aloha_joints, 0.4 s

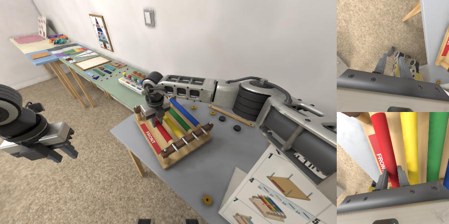R joints 78 1 -91 68 -100 84 35, 469 51 103, 0 1 -100, 54 -84 -1, 25. L joints 88 88 -93 138 87 -87 68, 280 310 175, 0 0 -100, 29 -96 0, 32. Torso joints 427. Base. Head 0 45. Camera 121 0 522, 71 0 -71, 0 -100 0
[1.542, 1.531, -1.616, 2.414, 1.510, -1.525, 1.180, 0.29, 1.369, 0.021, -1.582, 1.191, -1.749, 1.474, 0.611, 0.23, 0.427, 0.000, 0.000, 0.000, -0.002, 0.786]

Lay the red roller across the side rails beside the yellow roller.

[1.541, 1.531, -1.616, 2.414, 1.510, -1.525, 1.179, 0.29, 1.368, 0.020, -1.583, 1.187, -1.750, 1.473, 0.610, 0.37, 0.427, 0.000, 0.000, 0.000, -0.001, 0.786]
